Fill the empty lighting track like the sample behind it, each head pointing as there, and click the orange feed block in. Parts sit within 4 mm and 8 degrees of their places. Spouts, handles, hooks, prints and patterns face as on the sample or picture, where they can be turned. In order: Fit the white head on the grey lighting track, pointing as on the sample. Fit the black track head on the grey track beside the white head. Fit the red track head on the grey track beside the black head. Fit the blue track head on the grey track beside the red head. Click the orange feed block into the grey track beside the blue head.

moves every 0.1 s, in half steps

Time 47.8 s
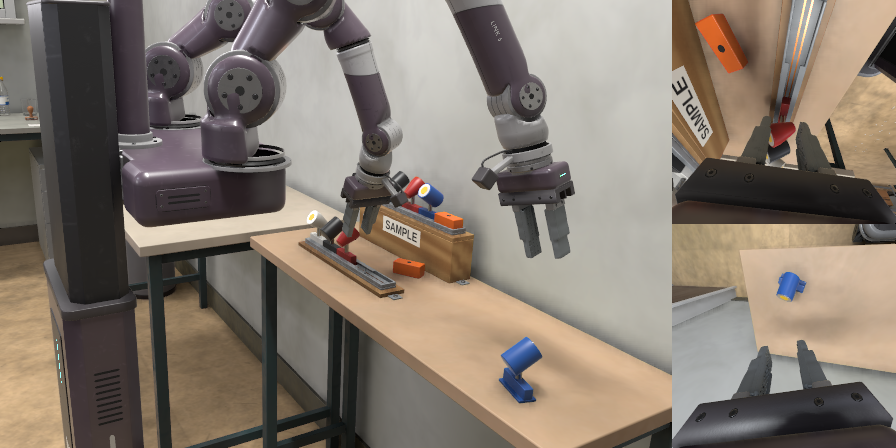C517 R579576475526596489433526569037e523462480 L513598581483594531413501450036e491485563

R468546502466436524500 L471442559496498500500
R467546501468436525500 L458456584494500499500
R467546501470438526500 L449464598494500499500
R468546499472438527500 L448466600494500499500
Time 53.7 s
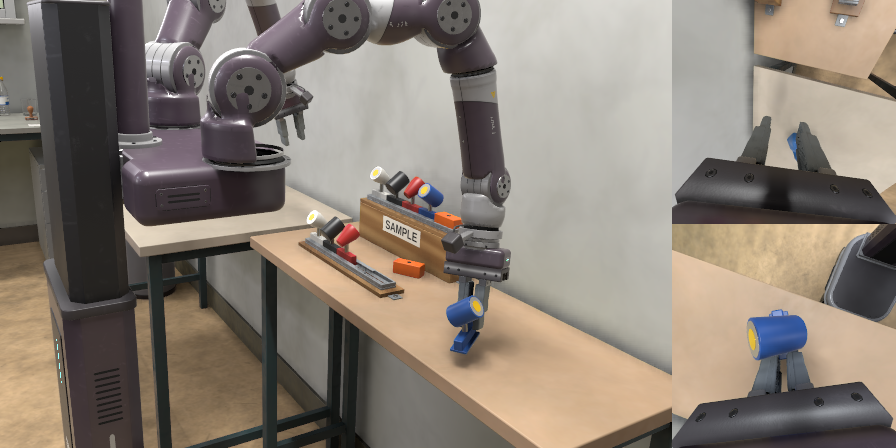C517 R555612492492598480417504556014e538490498 L473566668515594531416529454036e444457611

R461494579509576501500
R459494578509576501500
R459494578509576501500
R461492579508576502500
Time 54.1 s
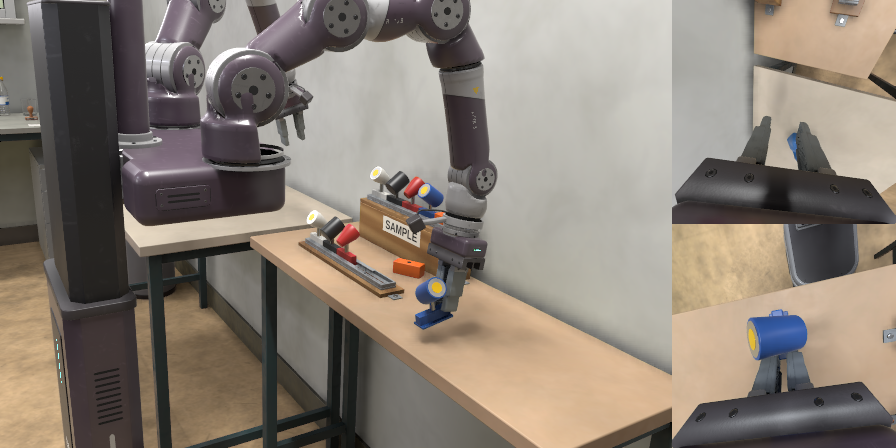C517 R547611508485598491458502591014e535488505 L473566668515594531416529454036e444457611

R462492580509576505500
R461492579509576505500
R462494577509576505500
R463492579507576507500
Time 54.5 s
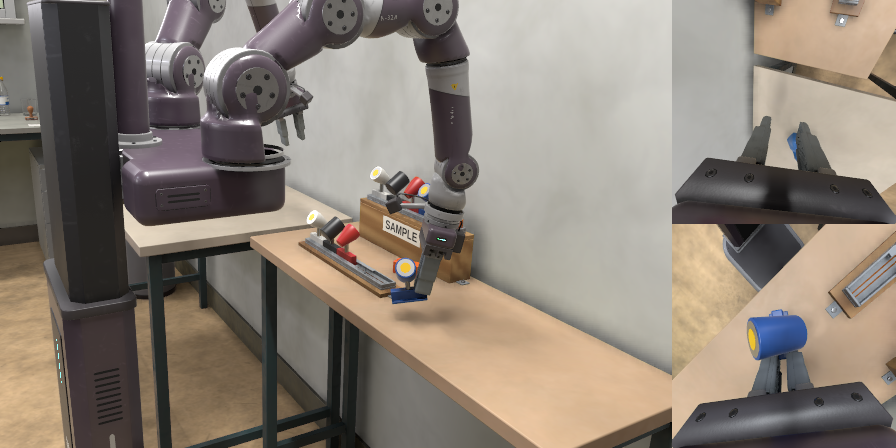C517 R539610525481598505510497599014e532487512 L473566668515594531416529454036e444457611

R465494580508576510500
R464494581507576511500
R464494581509576512500
R466494578510574513500
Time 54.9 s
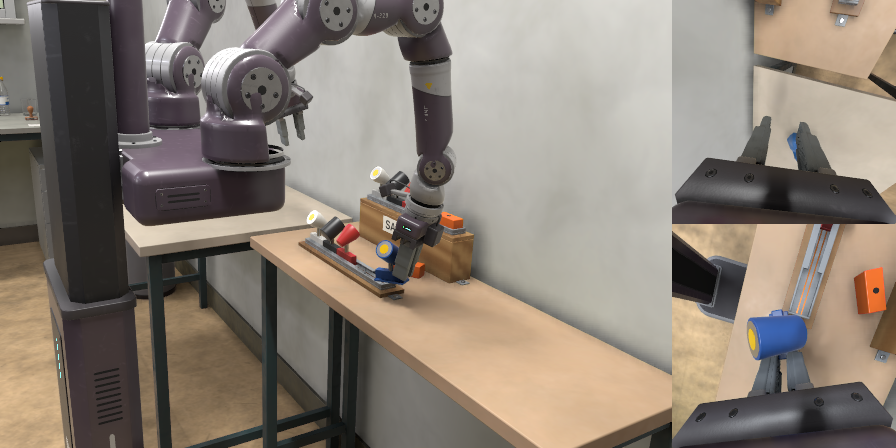C517 R533609539480597516555497584014e527486518 L473566668515594531416529454036e444457611

R470498568509566515500
R475502555506552513500
R484508534505532508500
R492512516504516505500
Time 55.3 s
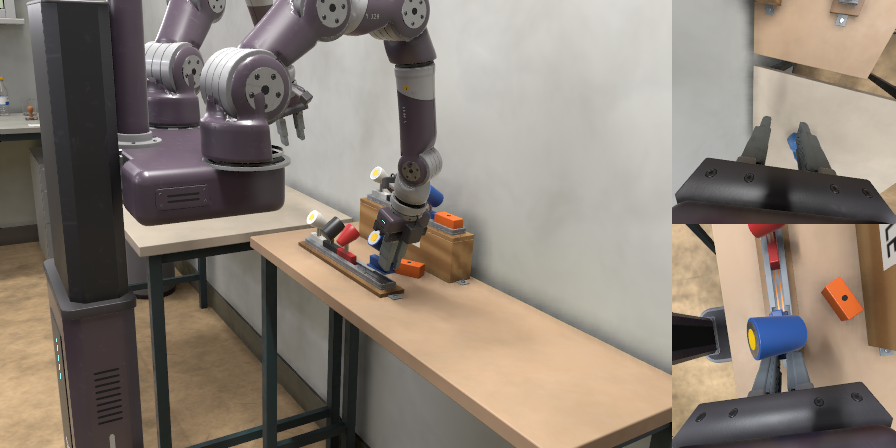C517 R527610552482594529585500552014e523488523 L473566668515594531416529454036e444457611

R498510503
R498506499
hold
hold
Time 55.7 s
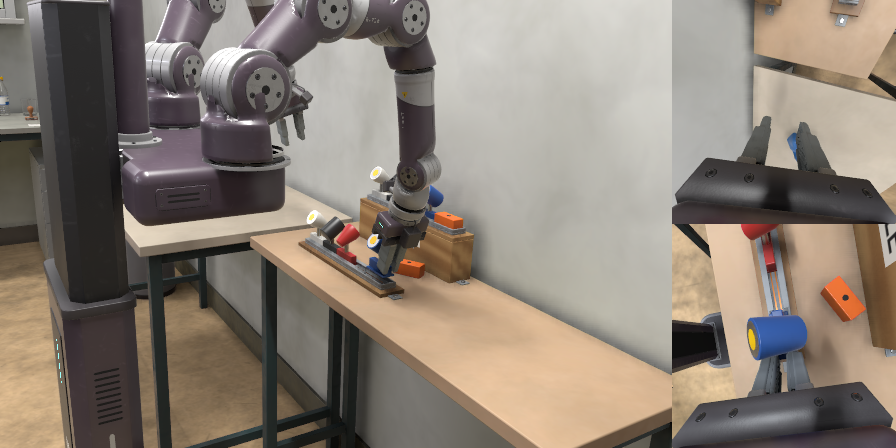C517 R526612553481593530586501550014e523490523 L473566668515594531416529454036e444457611

hold
R498500499
R497504501501500498500
R496508502499500497500
R497510505
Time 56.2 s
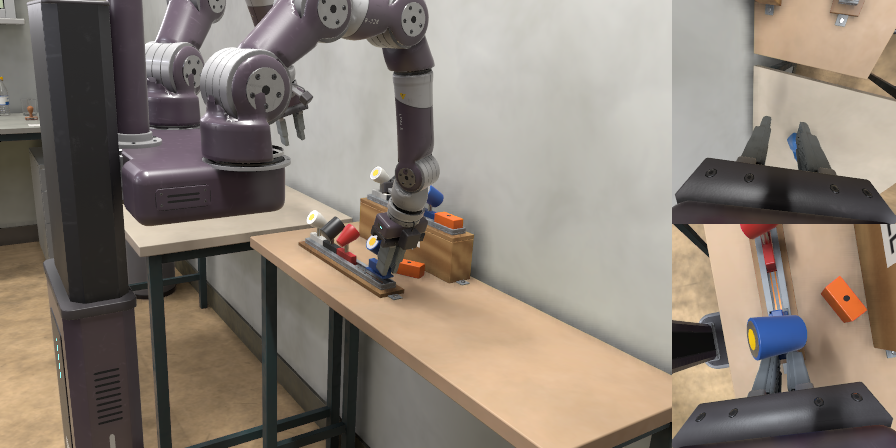C517 R526613554482594530587500550014e523491524 L473566668515594531416529454036e444457611

R496514502499500497500
R497516501
R498518499
R498518499
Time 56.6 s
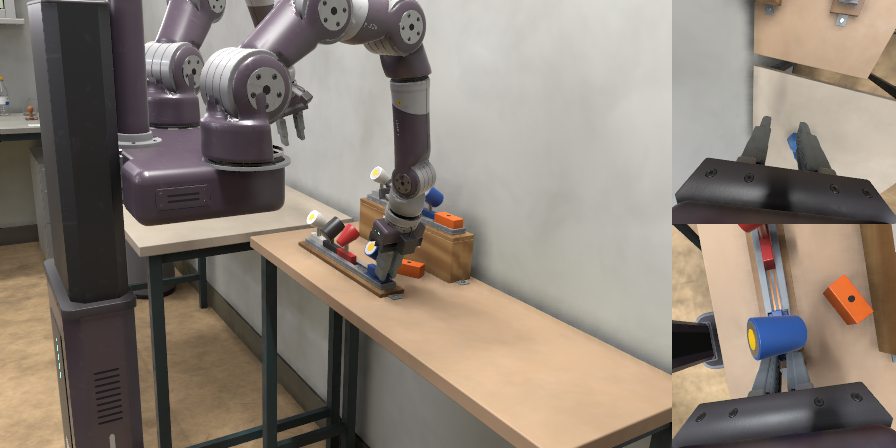C517 R526616555483594530586499550014e522494525 L473566668515594531416529454036e444457611

R499516497
R499512497
R498512496500502500500
hold
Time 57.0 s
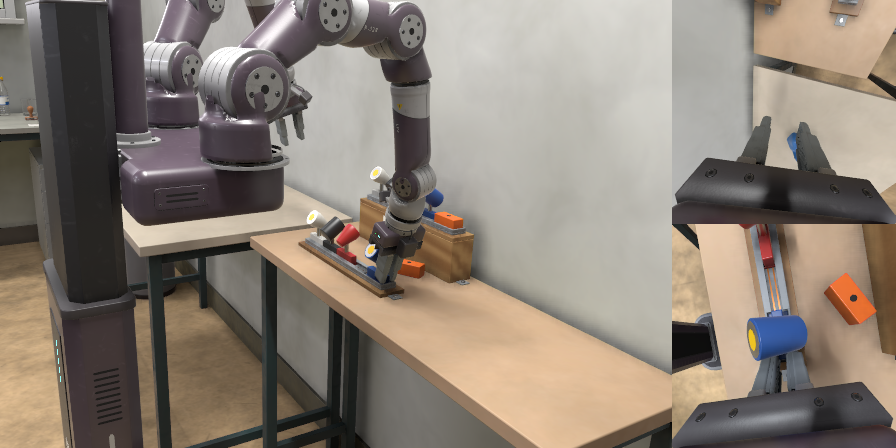C517 R526617555483594531587499550014e523496525 L473566668515594531416529454036e444458611

hold
hold
R496510500
R493510503
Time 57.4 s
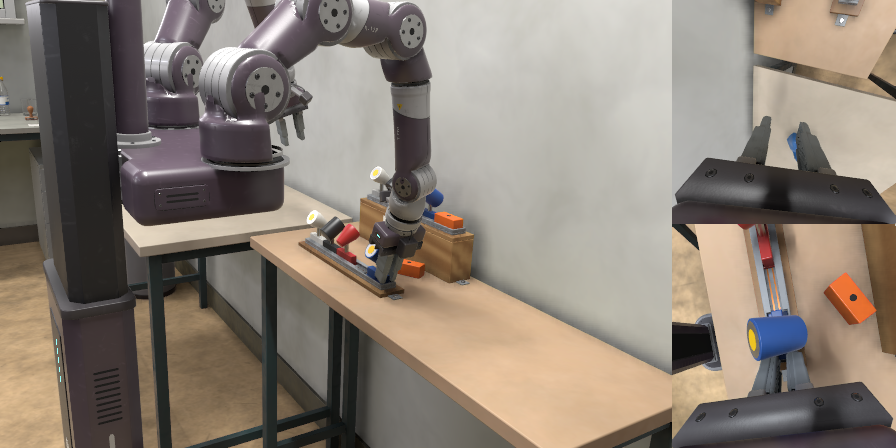C517 R526617555483594531587499550014e523496525 L473566668515594531416529454036e445458611

R491508511
R487506518
R487506518
R490504513
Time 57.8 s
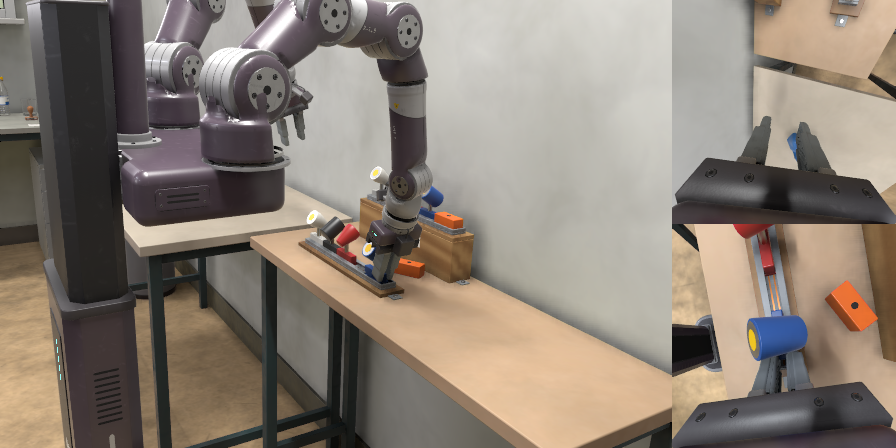C517 R524617557483594530587499550014e521496527 L473566668515594531416529454036e445458611

hold
R496504502502500501500
hold
hold
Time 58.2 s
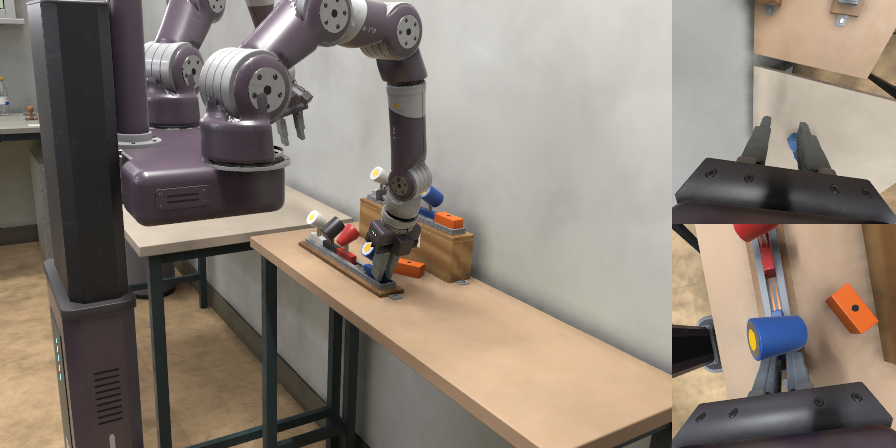C517 R524617558483594530587500550014e521496527 L473566668515594531416529454036e444458611

R493502507
R488498516
R477496533
R470494549
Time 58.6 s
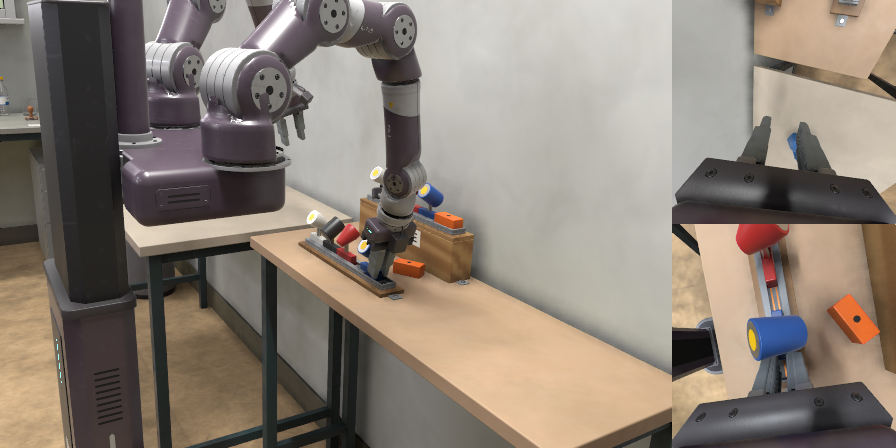C517 R521617562483594530587500550014e519496530 L473566668515594531416528454036e444458611

R466494555
R470496549
R478496536
R485496524
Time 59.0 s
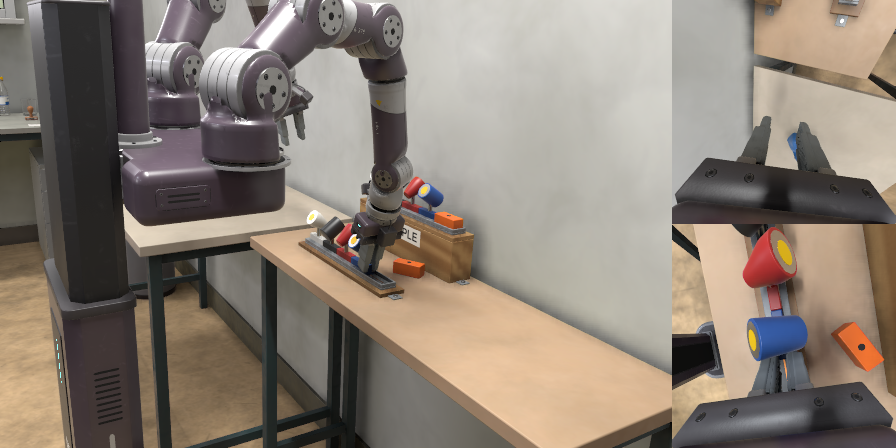C517 R517617569484594529587499549014e514496536 L473565668515594531416529454036e444457611

R487496520
R487496520
hold
hold
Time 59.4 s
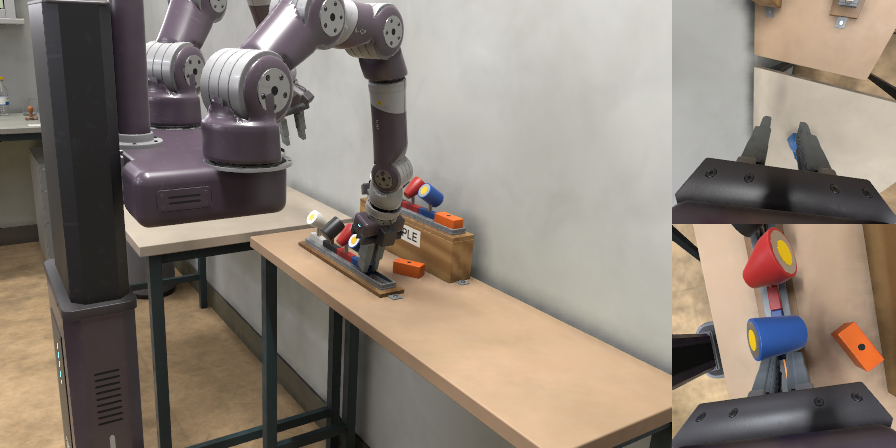C517 R517617569484594529587499549014e514496536 L474565667515594531416528454036e444457611

R495498509503500499500
R498498499501500498500
R499500497
R498500499500500500523
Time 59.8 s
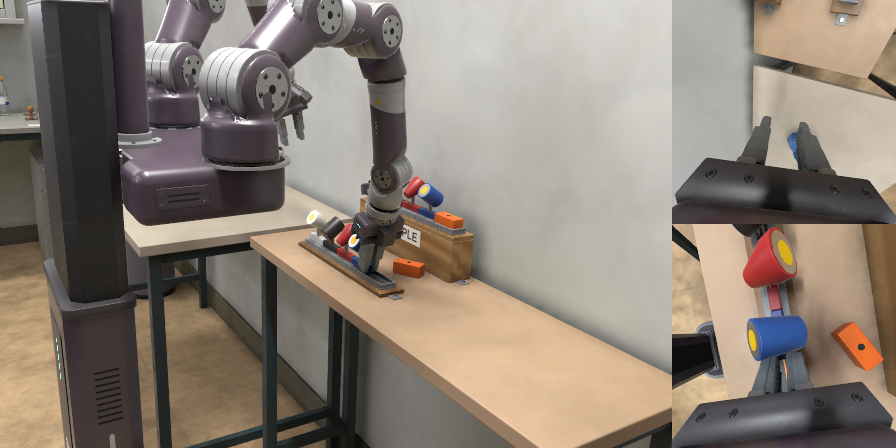C517 R517617569485594529587499549014e514496535 L473566668515594531416529454036e444457611

hold
hold
hold
hold
hold
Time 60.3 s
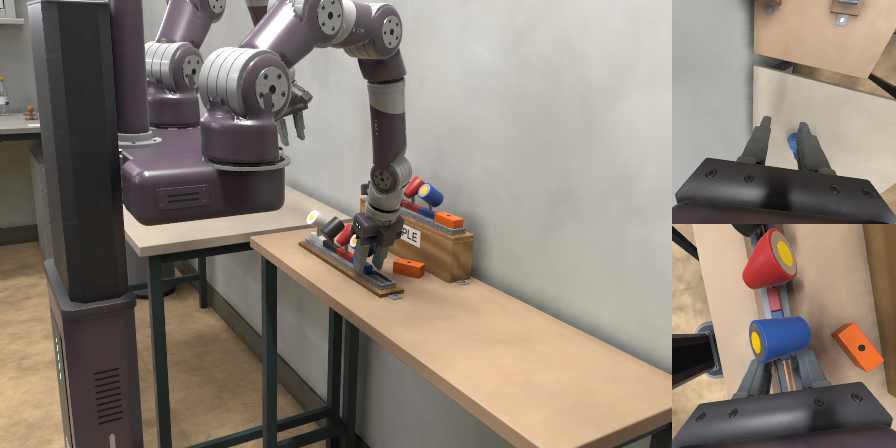C517 R517617569485594529587499549037e514496536 L473566668515594531416529454036e444458611

hold
hold
R500498496
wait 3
R502484492
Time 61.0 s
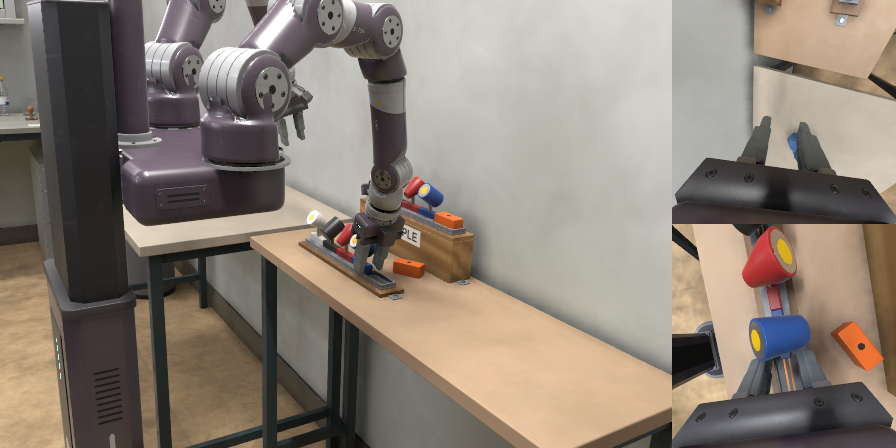C517 R518617568485594529587499549037e514496535 L473566668515594531416529454036e444457611

R506464487
R509436477
R513420471497498501531
R518426478487492494500
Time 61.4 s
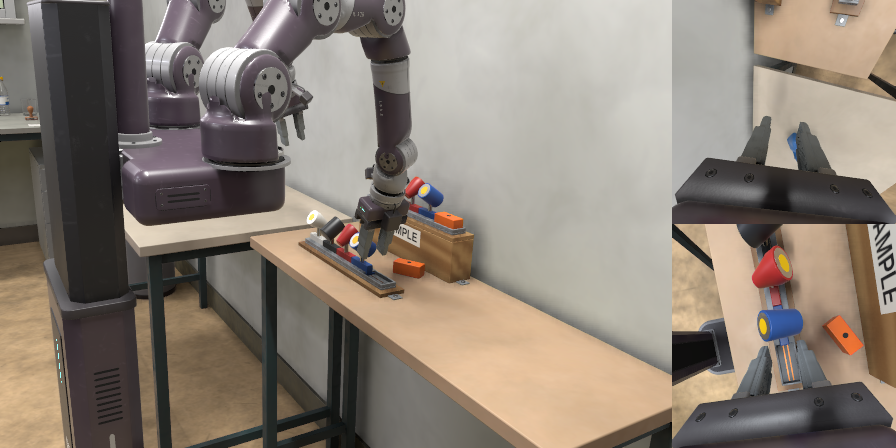C517 R520606565485595529587499550045e514485531 L473566668515594531416529454036e444457611

R521448492474484489500
R521476511468478483500
R522498521466476479500
R523508524467474477500
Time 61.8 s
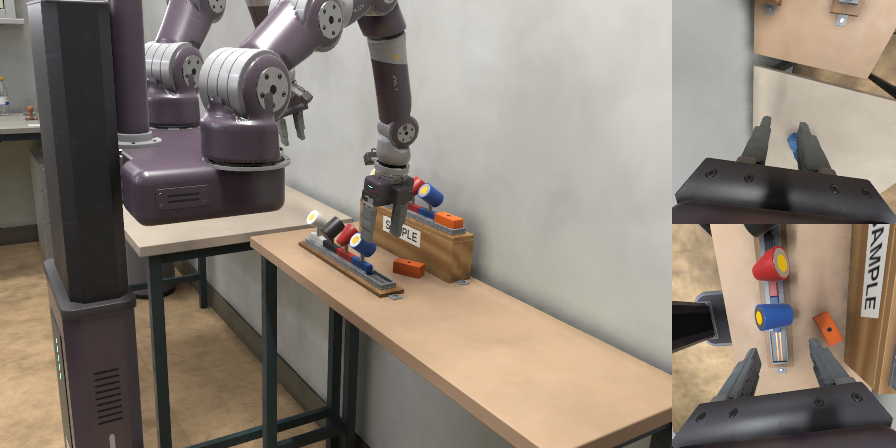C517 R524599567492599509579501561068e511479537 L473566668515594531416529454036e444458611

R529508529464470471500
R536510541462464463500
R540510546465464457500
R535510543473468460500
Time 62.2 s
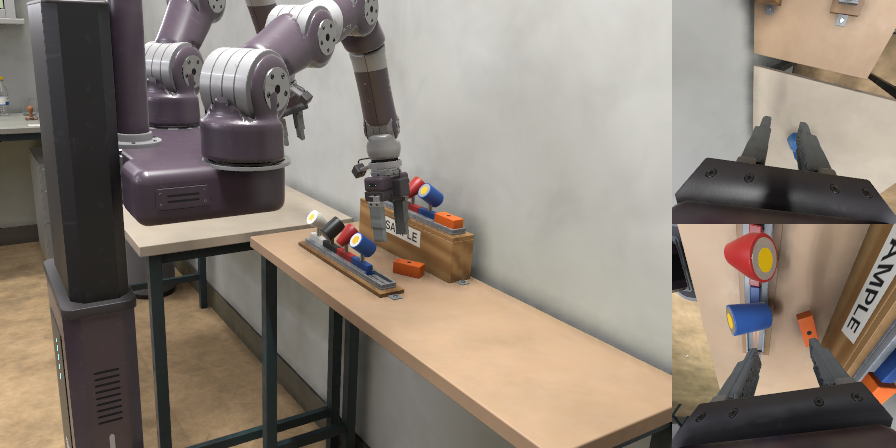C517 R530601574512598487565502576068e503488548 L473566668515594531416529454036e444457611

R524512529485476472500
R512514515493486484500
R503512502
R499508497
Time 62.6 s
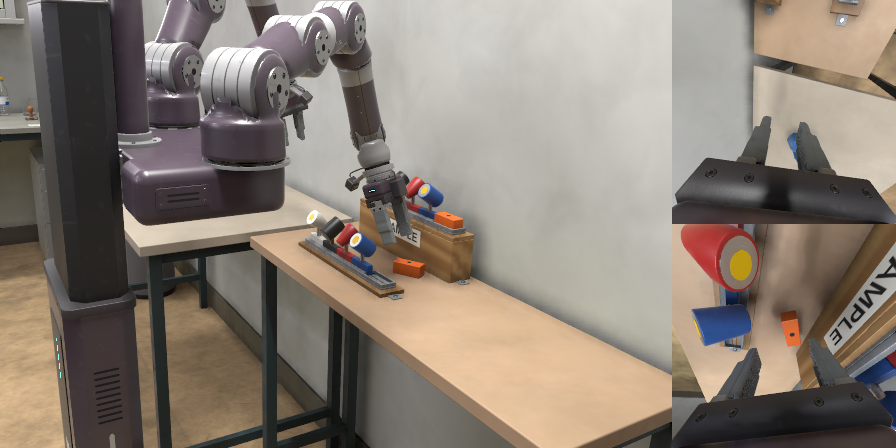C517 R534605579531593480554500584068e500495552 L473566668515594531416529454036e444457611

R498504499
hold
hold
hold
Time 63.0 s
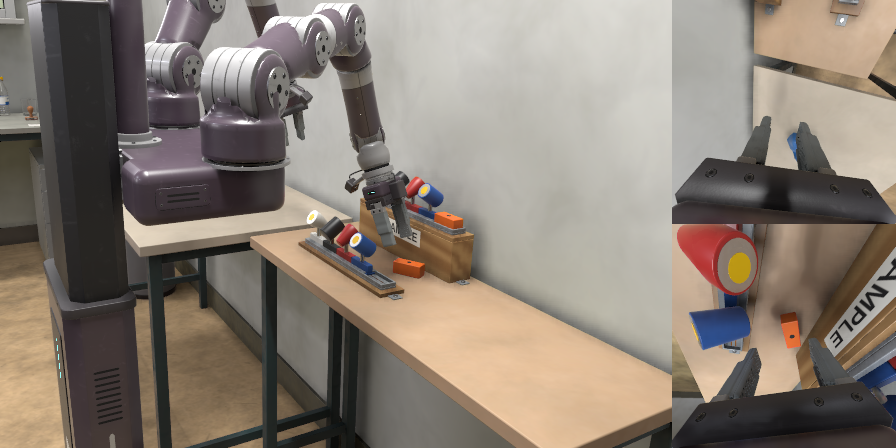C517 R534605579531593480554500584068e500495552 L473566668515594531416529454036e444457611

R500500496
R504512493
R508526491
R515546488
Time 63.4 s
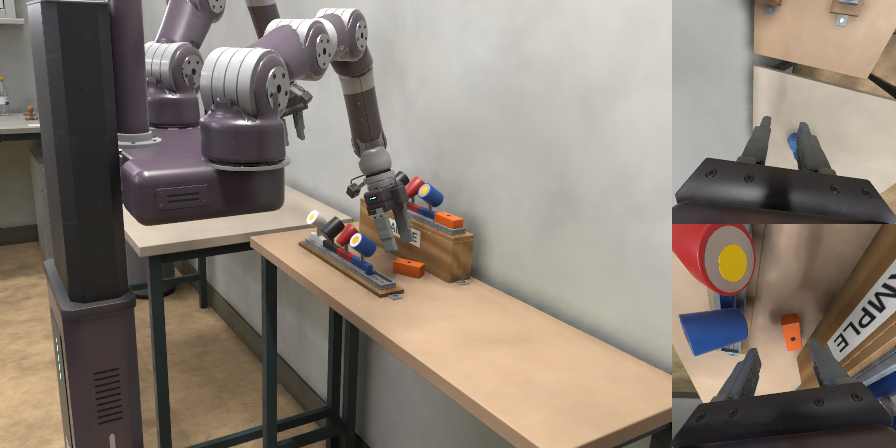C517 R535609578531593480554500584068e501498552 L473566668515594531416529454036e444457611

R520556486
R518552485
R512538488
R507522493501498498500
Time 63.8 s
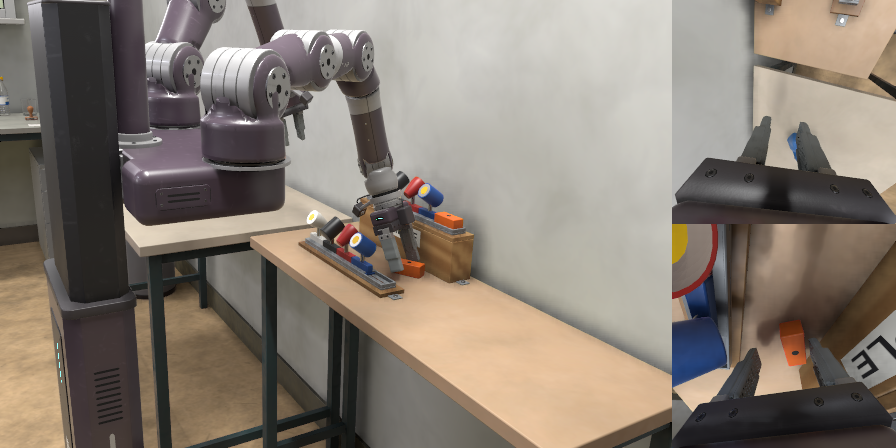C517 R539619576531593480554500584068e504507553 L473566668515594531416529454036e444457611

R503512495
hold
hold
hold
R499498497500500500460
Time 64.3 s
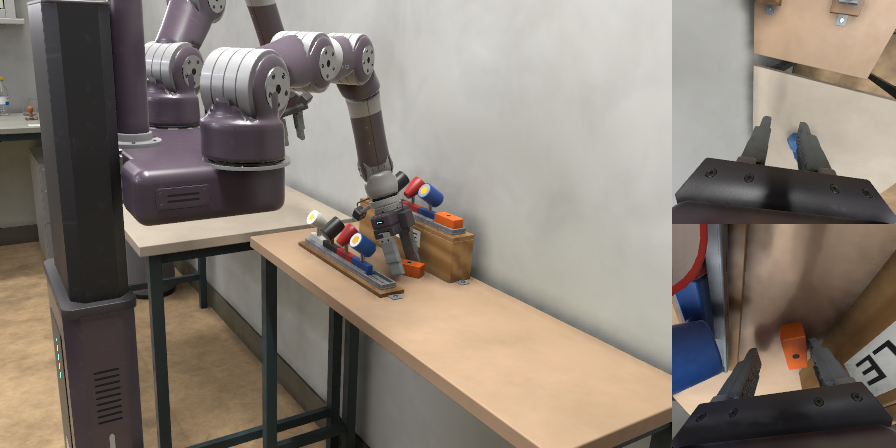C517 R539620576532593480553500585068e504508553 L473566668515594531416529454036e444457611

R499498497500500500460
R499498497500500500460
R499498497500500500465
hold
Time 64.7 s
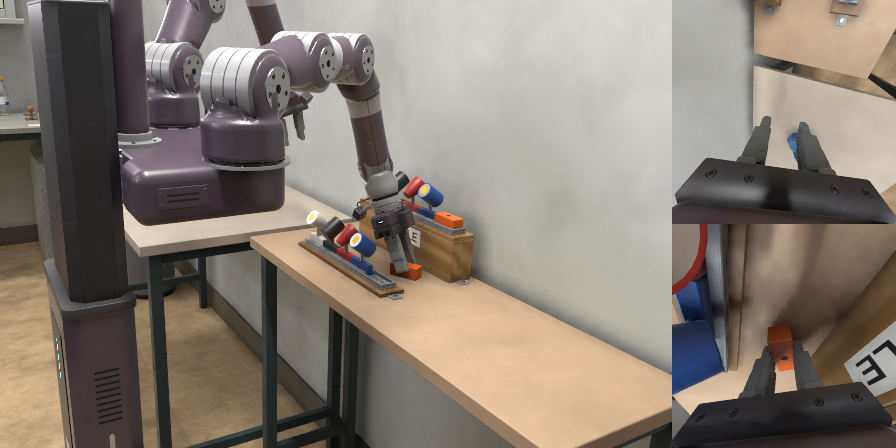C517 R539620576532593480553500585027e504508553 L473566668515594531416529454036e444457611

hold
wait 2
R499488497499498502500
R498476496498492503500
R494468491496480510500
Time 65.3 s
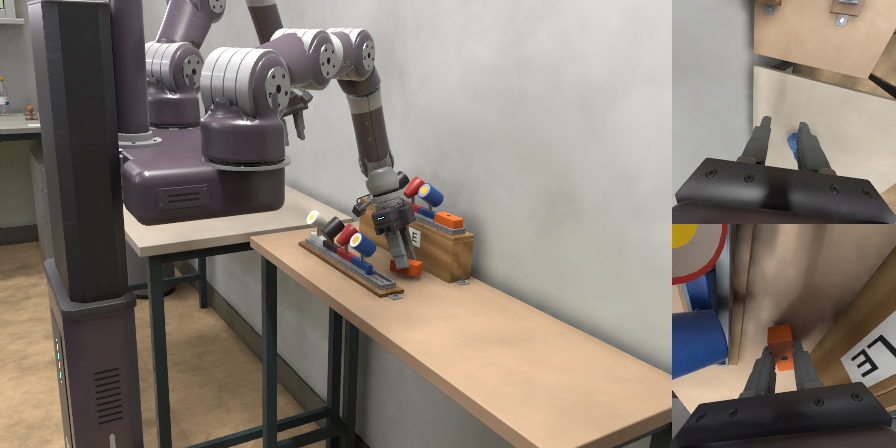C517 R539617576531593481549502587027e504506552 L473566668515594531416529454036e444457611

R488468485493464519500
R484474481491448525500
R483482478489440529500
R482488475491434530500
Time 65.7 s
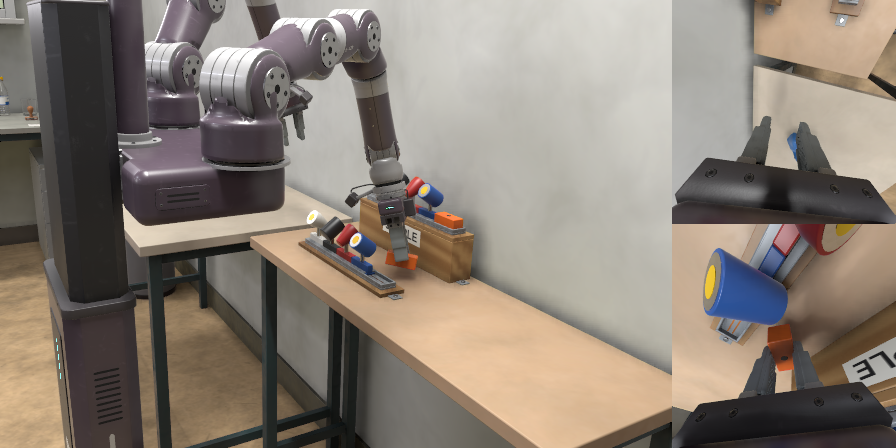C517 R536613572520597484512513598027e506498549 L473566668515594531416529454036e444457611

R481488477494432529500
R481488477497432528500
R480488479500430526500
R483488478504430524500
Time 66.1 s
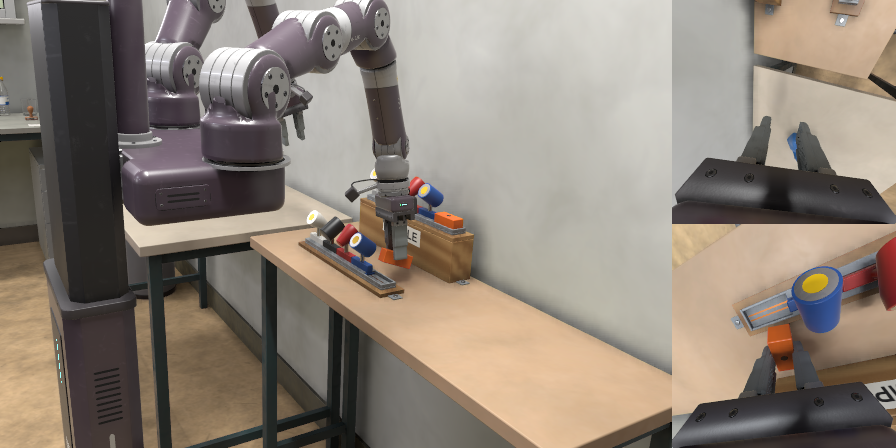C517 R532611568508599491462512592027e510492546 L473566668515594531416529454036e444457611

R481490477507428523500
R481488477511428521500
R480488479513428517500
R482488480518428513500
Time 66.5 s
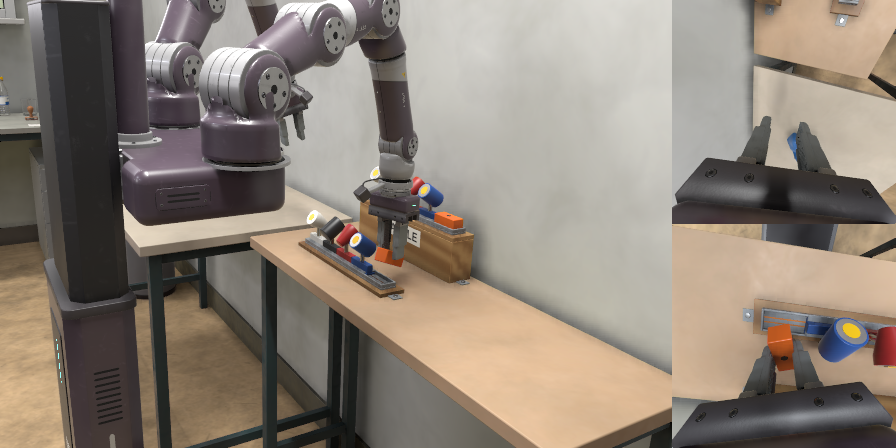C517 R529608564497600500421498561027e513488541 L473566668515594531416529454036e444457611

R484488481520428510500
R484488481522428506500
R482486480523428505500
R483488482527428502500
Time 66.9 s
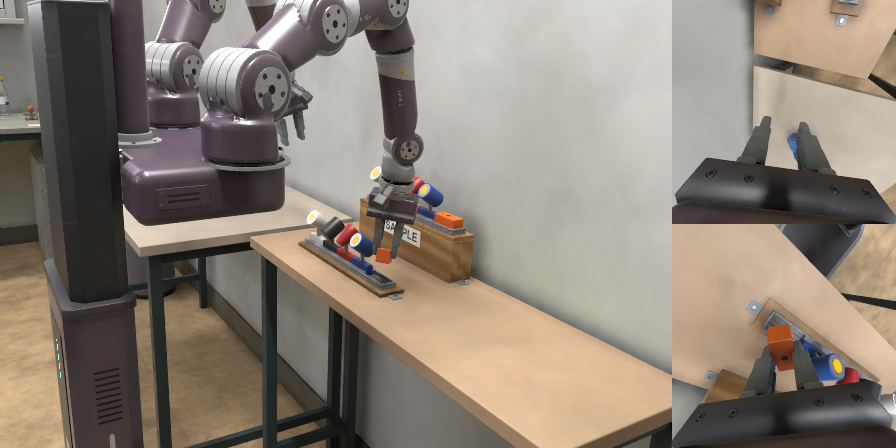C517 R526606560489599512402488515027e516484535 L473566668515594531416529454036e444457611

R484492483529430499500e514496469
R490500489532430494500e515506472 Le501502498
R491508495531432491500
R496514500530442490500
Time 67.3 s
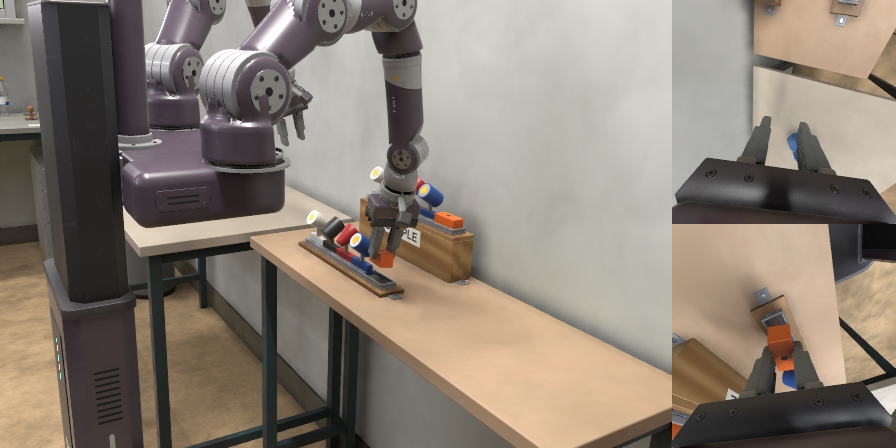C517 R523607559484595526406493465027e518485529 L473566668515594531416528454036e444458611

R497518501524456491500
R498518499513474494500
R500516500507488497500
R500510500
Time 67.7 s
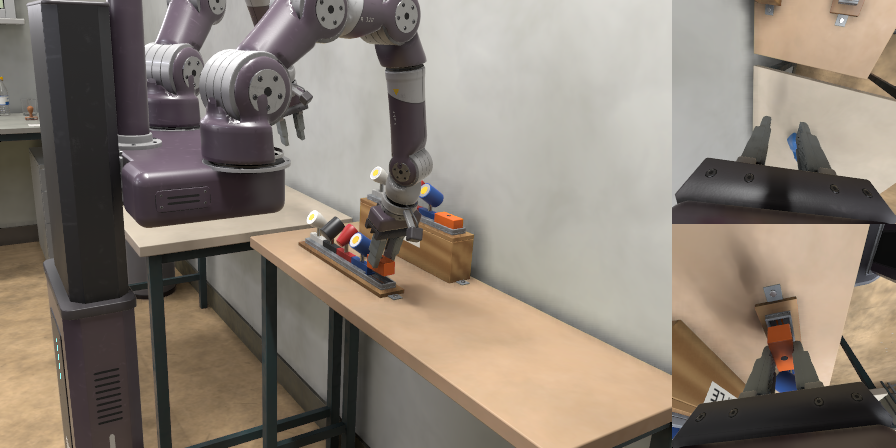C517 R523611559481593532413500450027e520490527 L473566668515594531416529454036e444458611

R499506497
hold
hold
hold
R498502499
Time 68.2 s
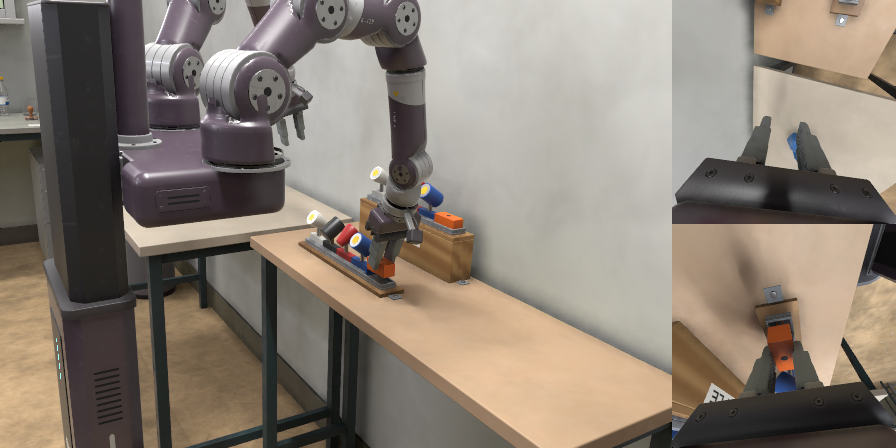C517 R523612559482593532413500450027e520491527 L473566668515594531416529454036e444458611

R497504501498500499500
R494508501
R496510502
R497512501
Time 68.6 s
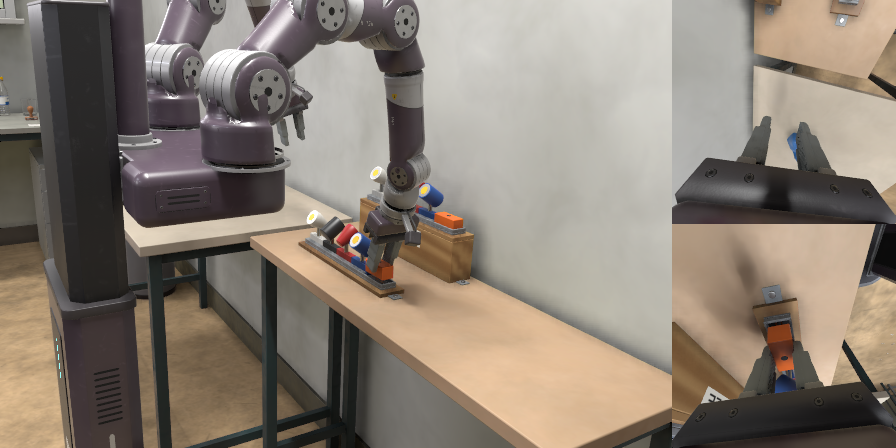C517 R523613559482593531413500450027e520492528 L473566668515594531416529454036e444458611

R497514501
R498518499
R499518497
R500514496
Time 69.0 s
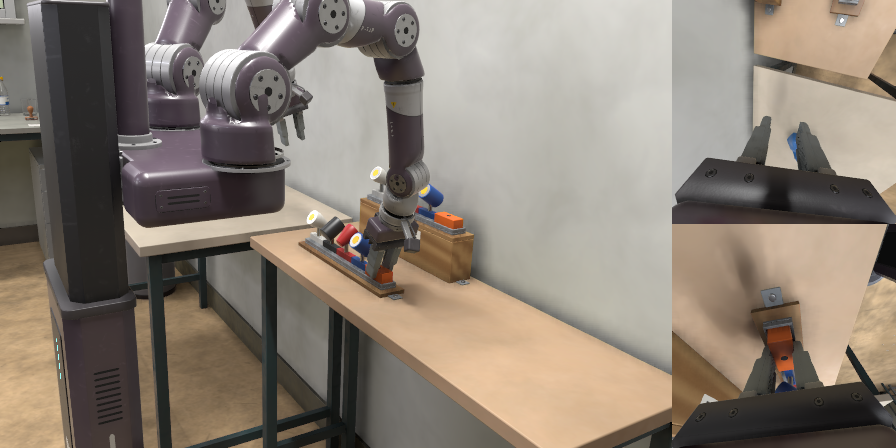C517 R523616560482593531413500450027e520495528 L473566668515594531416529454036e444458611

R500514496
hold
hold
R499516497
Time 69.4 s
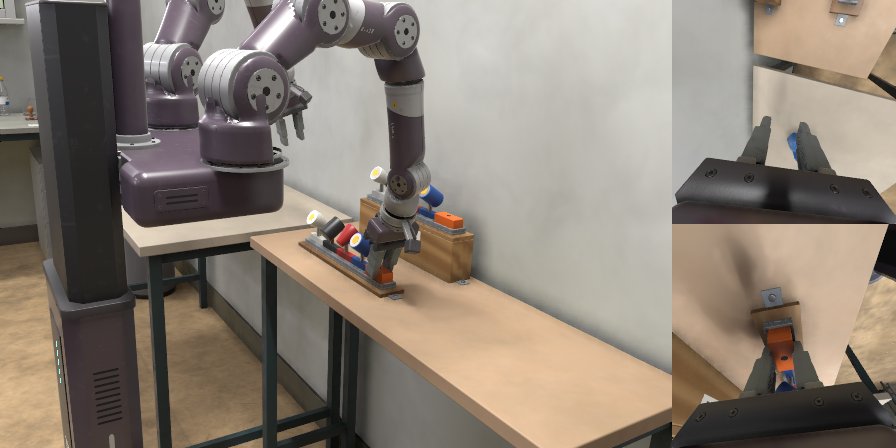C517 R523617560481593532413500450027e521496528 L473566668515594531416529454036e444458611

R499520497
R499526497
R499532497500500500500
R499534497
